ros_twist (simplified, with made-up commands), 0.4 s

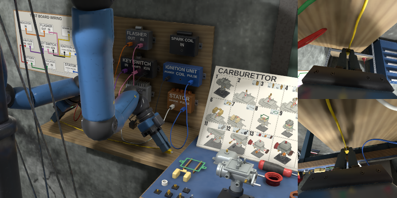R 408 -278 37, 0 -64 -77, 100 -1 0, 12. L 409 239 36, -1 64 -77, -100 -2 0, 12. Base. Camera -676 -776 677, 83 44 -36, 47 -88 2

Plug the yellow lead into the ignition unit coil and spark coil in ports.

right_twist: {linear: {x: 0.012, y: 0.008, z: 0.165}, angular: {x: 0.01, y: -0.03, z: 0.24}}
right_gripper: {position: 0.000}
left_twist: {linear: {x: 0.001, y: -0.061, z: 0.146}, angular: {x: -0.04, y: -0.13, z: -0.29}}
left_gripper: {position: 0.000}
cmd_vel: {linear: {x: 0.000, y: 0.000}, angular: {z: 0.000}}
